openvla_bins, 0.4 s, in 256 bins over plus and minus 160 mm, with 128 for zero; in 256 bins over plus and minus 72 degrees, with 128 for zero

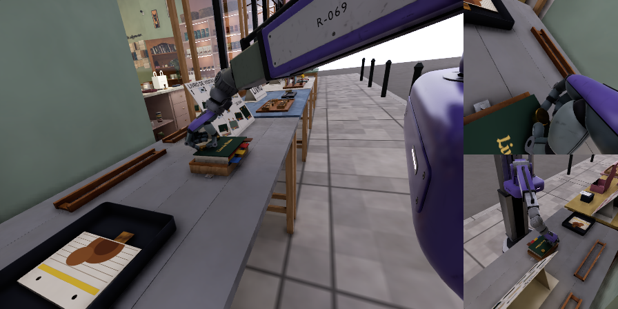R -96 -14 696, 12 92 38, -99 16 -6, 6, tips 17 28 104, 18 64 104, 7 35 83, -9 31 76, -18 31 67. Base. Camera 1107, -12 -91 -39

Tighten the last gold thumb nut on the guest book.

130 128 128 137 201 158 0 128 130 128 128 126 128 128 126 123 128 127 124 128 127 124 128 128 128
